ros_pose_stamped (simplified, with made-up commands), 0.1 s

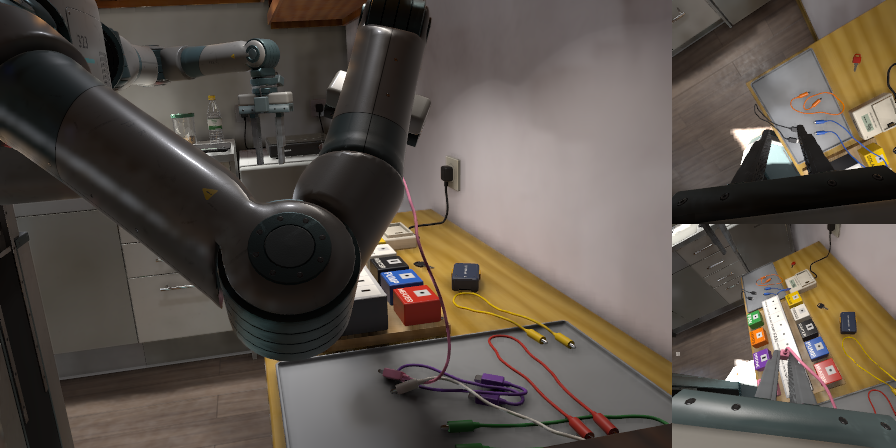R 505 -90 253, -3 64 -77, 86 -37 -35, 14. L 398 491 213, -1 0 -100, 94 -35 -1, 46. Base. Camera 334 -862 400, 16 95 -26, 98 -18 -6
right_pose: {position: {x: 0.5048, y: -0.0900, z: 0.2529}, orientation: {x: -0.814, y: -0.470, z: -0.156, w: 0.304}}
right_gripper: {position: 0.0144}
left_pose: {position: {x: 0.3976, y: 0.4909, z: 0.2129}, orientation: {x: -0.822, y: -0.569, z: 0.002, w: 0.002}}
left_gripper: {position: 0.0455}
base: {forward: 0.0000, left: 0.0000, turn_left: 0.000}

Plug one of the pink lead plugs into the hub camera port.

right_pose: {position: {x: 0.5014, y: -0.0678, z: 0.2803}, orientation: {x: -0.738, y: -0.590, z: -0.200, w: 0.260}}
right_gripper: {position: 0.0000}
base: {forward: 0.0000, left: -0.0001, turn_left: 0.000}
